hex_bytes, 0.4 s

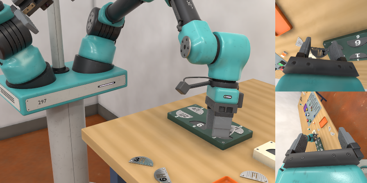R -185 82 670, 58 45 -68, -75 63 -23, 94. L 196 364 675, -8 97 -21, 0 21 98, 57. Camera 428, 0 37 93, 100 -1 0

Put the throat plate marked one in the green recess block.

80080080080080080000080A8E080C6AE794B65818
